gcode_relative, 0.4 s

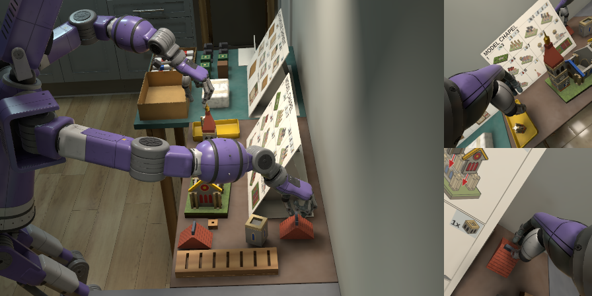R 627 -538 81, 0 0 -100, 85 -53 0, 16, tips 15 31 124, 24 61 125, 7 63 125, -10 40 66. L 595 -13 211, 0 0 -100, -76 65 0, 28, tips 15 -25 124, 23 -68 126, 6 -69 125, -9 -40 66. Base. Camera -103 -1550 1166, 37 74 -57, 87 -49 -7

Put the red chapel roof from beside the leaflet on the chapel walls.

T1 G91 G1 X-1.0 Y-0.2 Z-15.9 A0.0 B0.0 C0.0 S7.1
T1 M100 (thumb) 0.2 0.4 0.1
T1 M100 (index) 0.5 -6.1 0.4
T1 M100 (middle) 0.0 -7.4 0.1
T2 G91 G1 X0.0 Y0.0 Z0.0 A0.0 B0.0 C0.0 S28.0
